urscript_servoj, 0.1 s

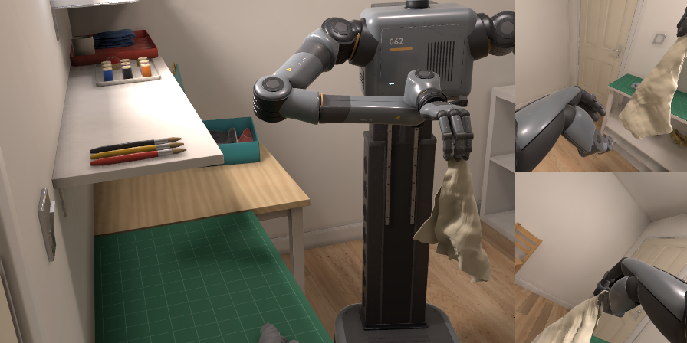R joints 55 51 -75 130 -10 -83 92, 549 -15 1145, 60 5 -80, 79 8 60, 0, tips 14 46 120, 24 53 123, 6 57 124, -13 52 121. L joints 28 67 -42 97 119 -37 -4, 560 186 962, -22 -68 -70, -94 35 -5, 40, tips 17 -18 124, 26 -75 125, 6 -75 125, -15 -75 121. Torso joints 756. Base. Camera 1658 -374 1581, -92 -5 -38, -3 100 -6
servoj([0.9684, 0.8928, -1.3151, 2.2690, -0.1758, -1.4484, 1.6015]) # right
rq_move(255) # right
set_thumb([0.014, 0.046, 0.120]) # right
set_index([0.024, 0.053, 0.123]) # right
set_middle([0.006, 0.057, 0.124]) # right
set_ring([-0.013, 0.052, 0.121]) # right
servoj([0.4846, 1.1658, -0.7342, 1.7003, 2.0707, -0.6394, -0.0778]) # left
rq_move(148) # left
set_thumb([0.017, -0.018, 0.124]) # left
set_index([0.026, -0.075, 0.125]) # left
set_middle([0.006, -0.075, 0.125]) # left
set_ring([-0.015, -0.075, 0.121]) # left
set_torso([0.756])
set_base([0.000, 0.000, 0.0000])

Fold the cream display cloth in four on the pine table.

servoj([0.9682, 0.8935, -1.3152, 2.2713, -0.1769, -1.4496, 1.6012]) # right
set_thumb([0.020, 0.062, 0.112]) # right
set_index([0.023, 0.043, 0.119]) # right
set_middle([0.006, 0.051, 0.122]) # right
servoj([0.4834, 1.1681, -0.7341, 1.7036, 2.0704, -0.6374, -0.0768]) # left
rq_move(146) # left
set_thumb([0.017, -0.019, 0.124]) # left
set_middle([0.006, -0.076, 0.125]) # left
set_base([-0.060, 0.000, -0.0008])
